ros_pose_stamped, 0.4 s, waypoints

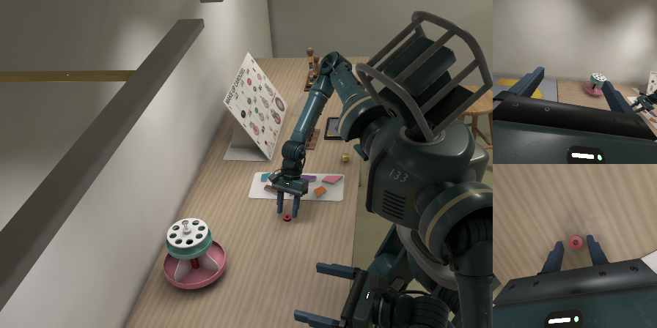R 265 -360 30, 26 25 -93, 67 -74 -1, 44. L 410 262 394, 75 -66 -7, -66 -75 0, 110. Base. Camera 619 872 1171, -16 -79 -59, -95 28 -12
right_pose: {position: {x: 0.2653, y: -0.3599, z: 0.0305}, orientation: {x: -0.918, y: -0.350, z: -0.171, w: 0.071}}
right_gripper: {position: 0.0444}
left_pose: {position: {x: 0.4103, y: 0.2621, z: 0.3936}, orientation: {x: 0.683, y: -0.261, z: 0.638, w: 0.242}}
left_gripper: {position: 0.1100}
base: {forward: 0.0000, left: 0.0000, turn_left: 0.000}

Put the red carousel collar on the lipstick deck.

right_pose: {position: {x: 0.2693, y: -0.3563, z: 0.0162}, orientation: {x: -0.918, y: -0.350, z: -0.172, w: 0.070}}
